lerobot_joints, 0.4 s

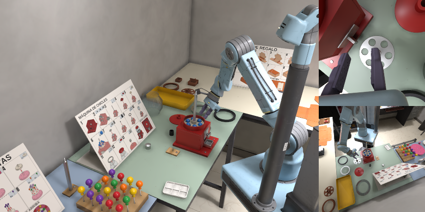R joints -21 40 -27 114 52 67 19, 528 117 99, 2 58 -82, 100 -6 -1, 37. Torso joints 510. Base. Camera -616 843 918, 80 -33 -50, -38 -92 0
{"j1.pos": -20.8, "j2.pos": 40.1, "j3.pos": -26.9, "j4.pos": 114.4, "j5.pos": 52.3, "j6.pos": 66.8, "j7.pos": 18.7, "grip.pos": 51, "t1.pos": 510.1, "forward.pos": 0.0, "left.pos": 0.0, "turn_left.pos": 0.0}

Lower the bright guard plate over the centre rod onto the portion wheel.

{"j1.pos": -13.2, "j2.pos": 48.2, "j3.pos": -20.6, "j4.pos": 107.5, "j5.pos": 46.6, "j6.pos": 73.4, "j7.pos": 7.3, "grip.pos": 52, "t1.pos": 510.2, "forward.pos": 0.0, "left.pos": 0.0, "turn_left.pos": 0.0}
